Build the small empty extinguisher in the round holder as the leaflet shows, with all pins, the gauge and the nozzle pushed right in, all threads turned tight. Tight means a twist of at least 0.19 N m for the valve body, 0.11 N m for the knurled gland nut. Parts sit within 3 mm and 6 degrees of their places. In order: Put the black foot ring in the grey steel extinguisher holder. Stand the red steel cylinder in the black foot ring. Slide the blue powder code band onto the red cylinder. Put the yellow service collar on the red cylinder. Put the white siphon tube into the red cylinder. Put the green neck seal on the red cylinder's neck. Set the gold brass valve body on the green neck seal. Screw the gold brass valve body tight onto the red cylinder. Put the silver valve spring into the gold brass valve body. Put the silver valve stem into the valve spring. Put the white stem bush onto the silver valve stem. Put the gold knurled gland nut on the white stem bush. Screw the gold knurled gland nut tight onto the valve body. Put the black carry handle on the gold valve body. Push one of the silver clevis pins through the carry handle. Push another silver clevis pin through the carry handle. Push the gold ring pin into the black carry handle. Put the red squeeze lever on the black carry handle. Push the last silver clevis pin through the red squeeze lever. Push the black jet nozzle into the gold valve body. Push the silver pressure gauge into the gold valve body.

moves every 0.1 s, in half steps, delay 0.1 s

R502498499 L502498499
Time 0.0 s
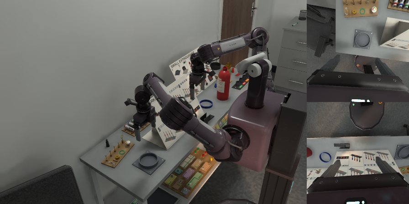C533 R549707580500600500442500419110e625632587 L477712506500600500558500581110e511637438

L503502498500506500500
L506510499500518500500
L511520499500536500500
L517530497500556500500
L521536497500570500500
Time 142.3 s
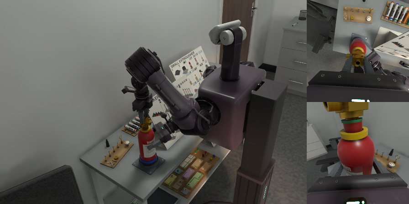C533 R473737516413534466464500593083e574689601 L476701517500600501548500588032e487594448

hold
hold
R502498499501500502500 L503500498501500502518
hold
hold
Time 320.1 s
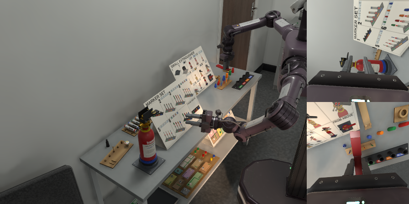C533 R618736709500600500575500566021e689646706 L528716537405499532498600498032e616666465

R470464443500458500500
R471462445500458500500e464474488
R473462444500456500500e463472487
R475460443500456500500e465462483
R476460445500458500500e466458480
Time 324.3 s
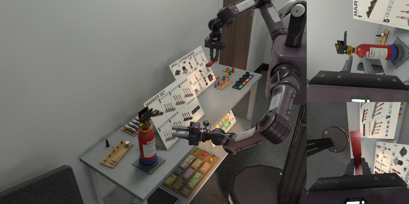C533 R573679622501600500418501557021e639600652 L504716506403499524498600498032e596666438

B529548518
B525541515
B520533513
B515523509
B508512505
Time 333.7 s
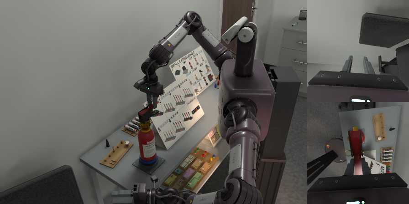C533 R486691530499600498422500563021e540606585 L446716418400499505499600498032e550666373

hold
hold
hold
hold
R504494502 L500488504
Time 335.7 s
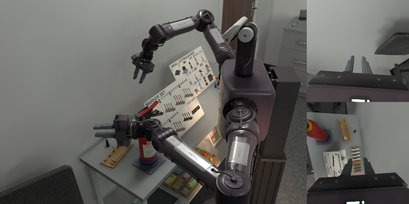C533 R465678580460592503429467562034e559612610 L433660453401505511503598482022e545659374

R475492578504502519500e512544534 L497518609445530485500e413492549
R484496553502502512500 L499534608445532488500e416496554
R491496528502500508500 L501546603447534491500e425496554
R496496509 L502554598450534494500e436496557
L504562592455536498500e448500550
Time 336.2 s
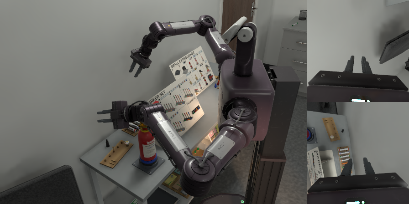C533 R459677596449586505434457561034e564622618 L431670486410530533500573432022e519657389

L505568589459538500500e455502546
L506574584462538501500
L506578579465538504500
L505584573467538507500
R503498498 L503588567470538508500
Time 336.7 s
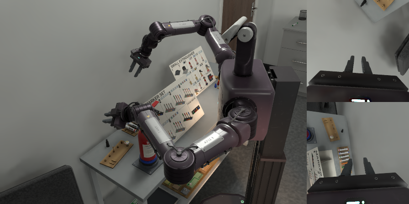C533 R459677596449586506434457561034e564621618 L431691510425544549470544415022e508659402

L503592563474538510500
L502592556476538511500
L501596550479536512500e479518544
L499598547482534513500e481524548
L496598541484534512500e483530551
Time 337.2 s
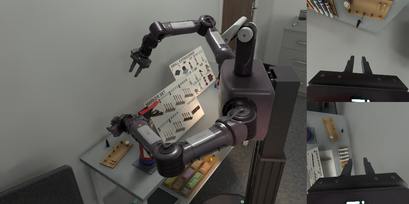C533 R459677596449586506434457561034e564621618 L430717526440550562439520424022e502665414

L496602537486532512500
L494602533487530514500
L493602529489528513500
L491590526491524512500
L493574520493518508500
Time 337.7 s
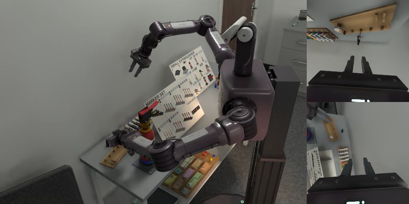C533 R459677596449586506434457561034e564621618 L428745536453553571418504443022e499675429

L495550512497512506500
L499526503498506504500
L501508497
L502500496500500500500
hold
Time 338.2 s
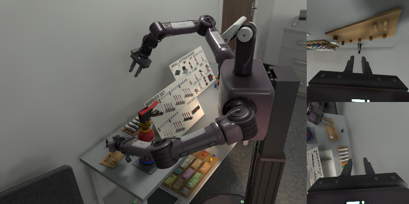C533 R459677596449586505434457561034e564621618 L427752538456553572415500448022e499679434

hold
L501498497
hold
R502498496
R501498493 L500496496
R501496493
hold
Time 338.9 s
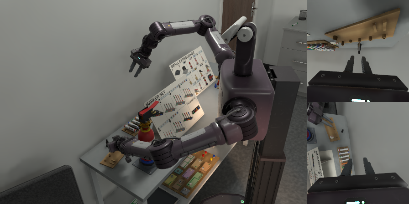C533 R459677596449586505434457561034e564621618 L427752538456553572415500448022e499679434

hold
R503498498
hold
L502502499
R502498496 L501508502
L498516505
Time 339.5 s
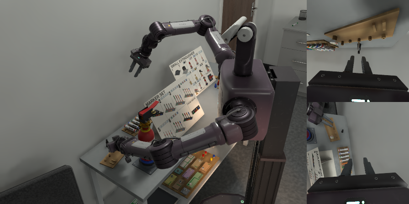C533 R459677596449586505434457561034e564621618 L426753538456553572415500448022e499679435

L496522509
L495524512
L496520509
L498512505
L501506502500502500500
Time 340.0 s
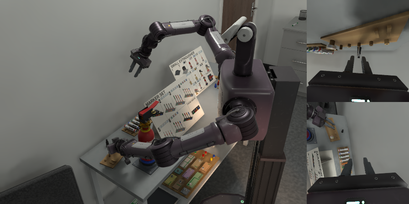C533 R459677596449586505434457561034e564621618 L425758541456553572415500448022e500683440

L502502499
hold
hold
L501496497501500502478
hold
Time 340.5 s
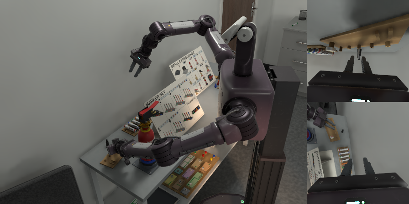C533 R459677596449586505434457561034e564621618 L425760541456553573414500449022e500684442

hold
hold
hold
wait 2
L502492496
L502486496
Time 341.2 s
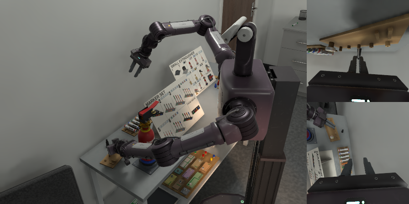C533 R459677596449586505434457561034e564621618 L425759541456553573414500448008e500684441

L502472499
L502462499
L503458498
L502460496501498497500
L502458499505496493500
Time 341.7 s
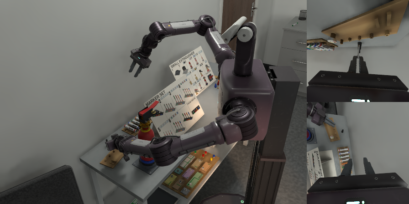C533 R459677596449586505434457561034e564621618 L425751541456553573414500448008e499680438

L499448503511492487500
L499430503517484474500
L498406504525478463500
L501392497529472454500e497472474
L508390493534468446500e499478470
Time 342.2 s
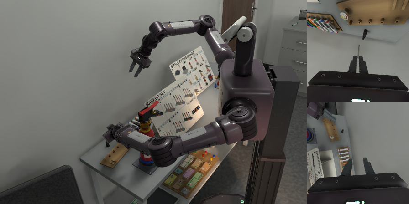C533 R459677596449586505434457561034e564621618 L424729542457551575430534437008e498673431

L514392488539464439500e505488465
L521400481541464433500
L531410473540464429500
L538420465541464426500
L545428458540464425500
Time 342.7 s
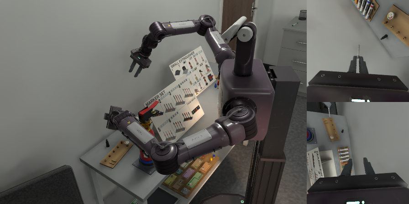C533 R459677596449586505434457561034e564621618 L430703536461546580491584447008e501672418

L554436453539466423500
L560442452536468422500
L565448447535470420500
L568456446532472418500e532506447
L572462445529474417500
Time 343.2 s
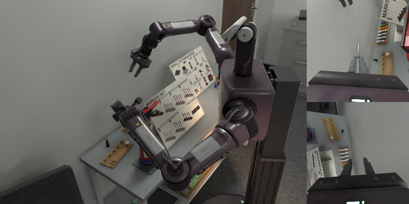C533 R459677596449586505434457561034e564621618 L445689524467543584559579483008e508676406

L577466445526474416500
L580474446525474415500
L579482449521476415500
L578488451517478412500
L575496458514478412500
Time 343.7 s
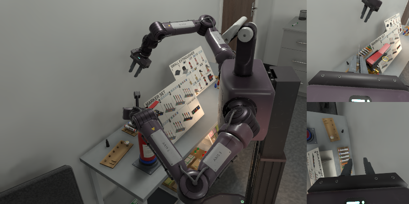C533 R459677595449586505434457561034e564621618 L468681509481544588598505519008e522677390

L572504464513478412500e537496468
L567512472508478413500e533496472
L560520480505478412500
L548528491503478416500
L536534503500480422500
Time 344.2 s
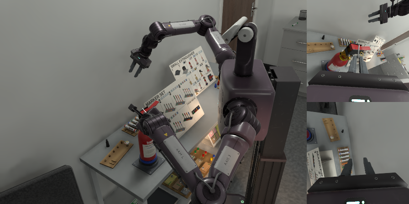C533 R459677595449586506434457561034e564621618 L484685502497545589564432536008e531677384

L524528510498486439500
L514520508496490461500
L507512505497494479500
L505504502
hold
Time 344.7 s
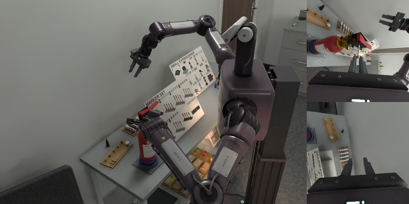C533 R459677595449586506434457561034e564621618 L488690504505545589534415541008e530681386

L503498498500500500500
L502498499
hold
hold
hold
hold
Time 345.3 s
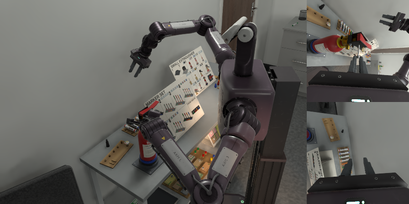C533 R459677595449586506434457561034e564621618 L488690504505545589533415541008e530681386

L504500500
hold
hold
L501498502
L498498505500498500500
L497498506
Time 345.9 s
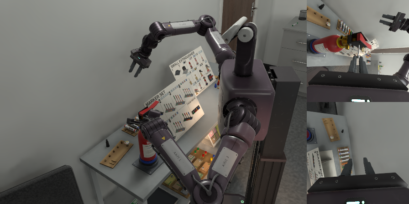C533 R459677595449586506434457561034e564621618 L488690505505545589533415541008e530681386

L496498505500498500500
L496498505
L498500504
L498500504
L496500505
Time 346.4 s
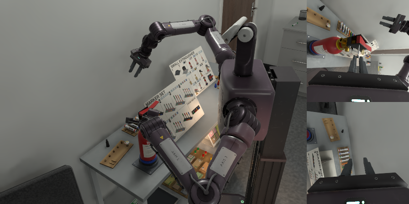C533 R459677595449586506434457561034e564621618 L486690506504545589533415541008e528682388

hold
L499500503
hold
hold
L502498499
hold
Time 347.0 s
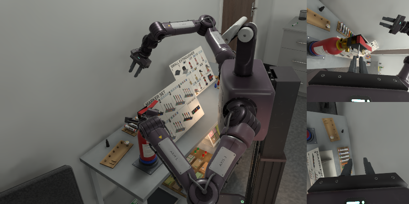C533 R459677595449586506434457561034e564621618 L485690507504545589533415541008e527682389

hold
hold
hold
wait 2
L501500502
L496500505
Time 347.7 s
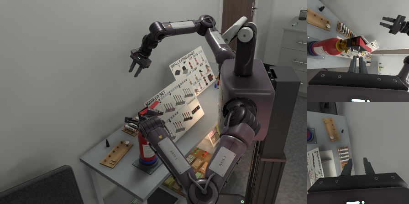C533 R459677595449586506434457561034e564621618 L485690507504545589533415542008e526682389

L491498508
L488498511
L487498514
L488500511
L490500510
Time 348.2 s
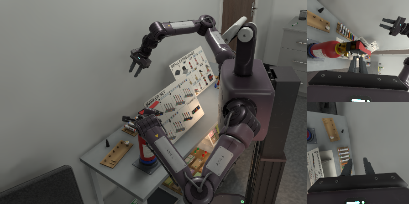C533 R459677595449586506434457561034e564621618 L482690510504545589533415541008e523683392

L492500507
L496500505
L499498503
L501498502
hold
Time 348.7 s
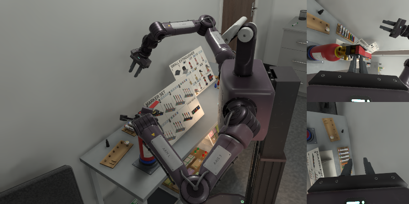C533 R459677595449586506434457561034e564621618 L480690512504545589533415542008e521683394

hold
L502498499501500502510
L502498499501500502505
hold
hold
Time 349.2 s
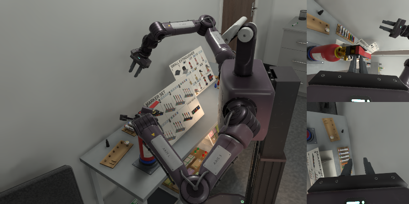C533 R459677595449586506434457561034e564621618 L479690512504545589533415541017e521683394

hold
L502496492
L503492480
L500486463
L500482447
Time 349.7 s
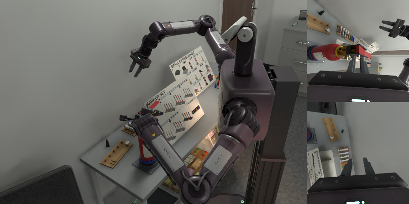C533 R459677596449586505434457561034e564621618 L479689508504545589533415541013e523682391

L498488428
L497496410e549466449
L496502399e556458448
L496506395
L497508396
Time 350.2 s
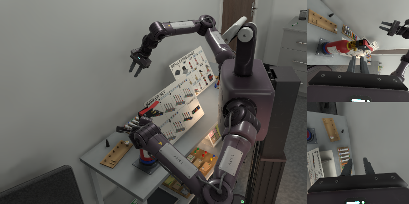C533 R459677595449586505434457561034e564621618 L478688483503545589533415541013e539672378

L499508404
L498504428
L499502454
L500502479
hold
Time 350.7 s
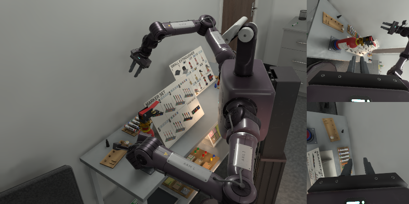C533 R459677595449586506434457561034e564621618 L478689466504545589533415541013e548664373

hold
hold
L504498500
hold
B502503500
B509513500
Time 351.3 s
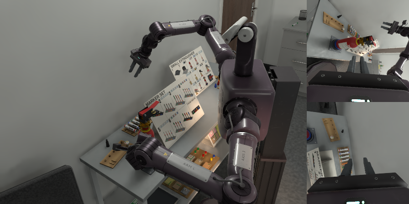C533 R459677595449586506434457561034e564621618 L478690466504545589533415541013e548664373

B518526499
B525536498
B529542498
B531544499
B528540499
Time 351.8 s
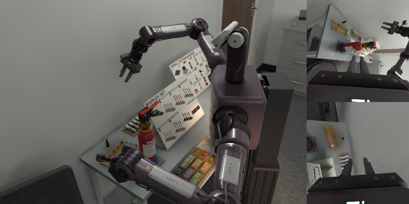C533 R442677578450586506434457561034e547621600 L460690448504545589533415541013e531664356

B521531499
B513519499
hold
hold
L507498505500500500500
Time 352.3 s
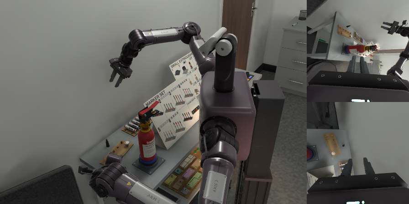C533 R436677571449586506434457562034e541622593 L454690441504545589534415541013e523664348

hold
hold
hold
hold
hold
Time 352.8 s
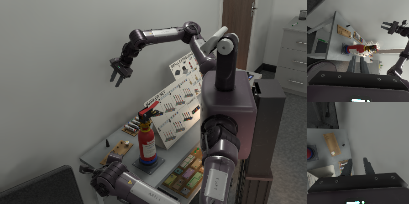C533 R435677570449586506434457562034e541621593 L453690441505545589533415541013e523664348

hold
hold
R498514497498508501500
R492534491496518505500
R487560485491532508500
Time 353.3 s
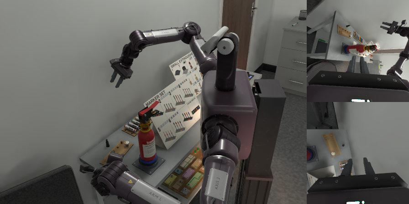C533 R435681570449585508439457567034e539622593 L454690441505545589533415541013e523664348

R483582482488544511500e457534501
R481596479487550514500
R480600477487552517500
R479600475485552518500
R479600475484550521500
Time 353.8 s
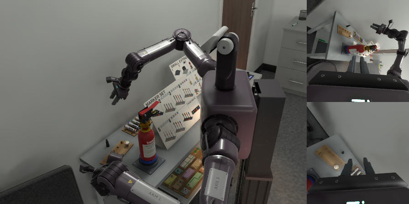C533 R429707564445581522482463591034e526631590 L453690441505545589533415541013e523664348

R479600475485550522500
R480600477483550523500e426546459
R478600478484550525500e427554452
R478600478485548527500e430570450
R479600475484546529500e438580448
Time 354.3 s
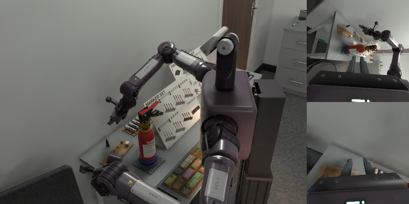C533 R422735557442573537533479592034e507645579 L453690441505545589533415541013e523664348

R482596476483544530500e447582447
R485582481484538525500e462574448
R489562488488530520500
R494536494493518513500
R499514498
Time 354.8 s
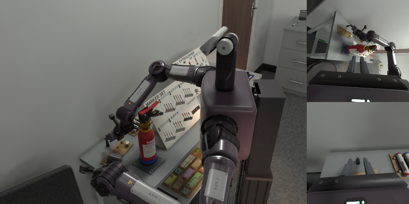C533 R418755552442566547562499578034e498663567 L453690441505545589533415541013e523664348

R500502500499502503500
R503500501
hold
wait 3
R502498503
R503498505
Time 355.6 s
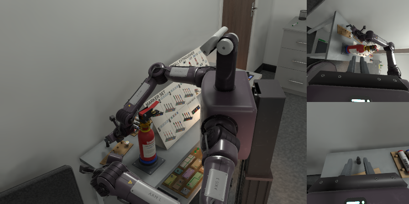C533 R418756552441565548563500578034e498663567 L453690441505545589533415541013e523664348

hold
hold
hold
R499506503
R498516504
R495528507
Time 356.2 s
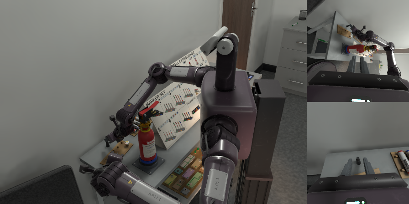C533 R418757552441566548563500578034e498664567 L453690441505545589533415541013e523664348

R491536512
R487542514
R489542513
R492532509
R493522508
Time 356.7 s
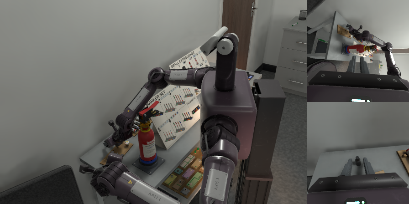C533 R414768555442566548563500578034e497670563 L453690441505545589533415541013e523664348

R497514506
R500508504
hold
hold
hold
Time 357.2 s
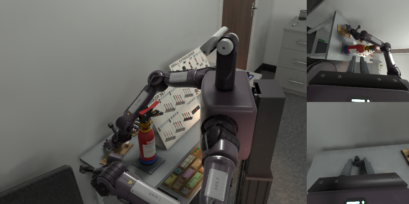C533 R413770556441566548563500578034e497672562 L453690441505545589533415541013e523664348

R503498501500500500466
hold
hold
hold
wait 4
R501496502 L501492502
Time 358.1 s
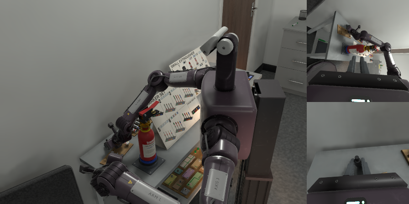C533 R413770556441566548563500578019e497672562 L453690441505545589533415541013e523664348

R501490502 L498478504
R503484501 L489458504
R503480501 L478436506
R503480501 L470422508498500501500
R502484503 L467420507494500501500
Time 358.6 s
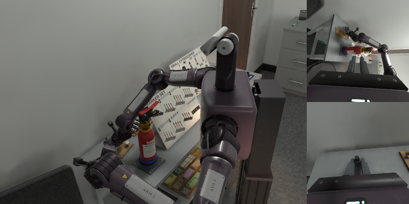C533 R413767556441565548563500578019e497670563 L449679442504545589533415541013e517666350

R502490503 L480432502489500501500e440478532
L510454497487500501500e478464510
R504496500 L542478490491500500500e522468483
L573500486500500500500e573478459
L588516485507500501500e615470447
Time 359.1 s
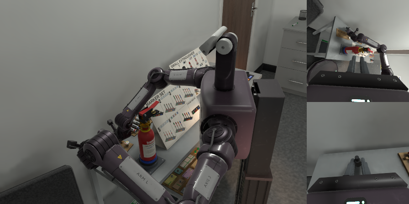C533 R413766556441566548563500578019e497669564 L450667441504552586534419547013e510661353

L592524487512500500500e639448454
L581522493511500499500e626434475
L559514499508502498500e582448490
L533508502504502500500e538476499
L513504502
